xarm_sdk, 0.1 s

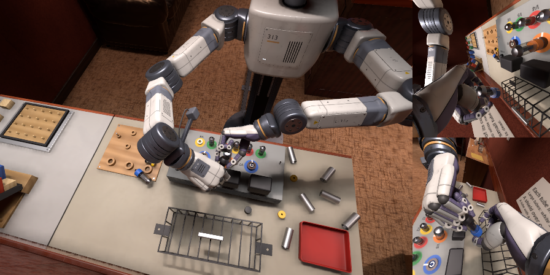R 634 -148 253, -23 10 -97, 36 93 1, 26, tips 15 18 124, 15 75 125, 7 43 74, -10 40 63, -21 39 58. L 595 -132 258, 78 -30 -55, 42 90 11, 15, tips 15 -25 124, 15 -66 125, 7 -44 64, -10 -41 57, -22 -41 52. Base. Camera 837 -103 854, -45 -14 -88, -23 97 -4
right.set_servo_cartesian([633.6, -148.4, 252.8, 179.3, -14.8, 159.4])
right.set_gripper_position(232)
right.move_thumb(15.1, 18.1, 124.4)
right.move_index(15.1, 75.2, 125.3)
right.move_middle(6.6, 43.3, 73.7)
right.move_ring(-9.9, 40.2, 62.9)
right.move_little(-21.3, 39.0, 58.4)
left.set_servo_cartesian([595.5, -132.3, 258.0, 168.9, 56.0, 145.9])
left.set_gripper_position(132)
left.move_thumb(15.0, -25.1, 124.1)
left.move_index(15.0, -66.2, 125.2)
left.move_middle(6.5, -43.8, 63.8)
left.move_ring(-9.6, -40.9, 57.4)
left.move_little(-21.6, -40.6, 51.8)
base.move(0.0, 0.0, 0.0)

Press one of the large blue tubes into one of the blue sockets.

right.set_servo_cartesian([665.1, -194.7, 246.4, 183.3, -13.9, 149.8])
right.set_gripper_position(230)
right.move_thumb(14.8, 18.1, 124.3)
right.move_index(15.6, 74.8, 125.3)
right.move_middle(6.6, 43.4, 74.0)
right.move_ring(-9.9, 40.2, 64.9)
right.move_little(-21.4, 39.4, 59.4)
left.set_servo_cartesian([582.5, -147.1, 258.2, 171.3, 52.8, 150.1])
left.set_gripper_position(1)
left.move_thumb(15.2, -34.7, 122.1)
left.move_index(16.3, -56.2, 122.8)
left.move_middle(6.5, -44.8, 62.8)
left.move_ring(-10.6, -41.8, 56.6)
left.move_little(-21.1, -40.3, 52.1)
base.move(-0.2, 0.0, 0.0)
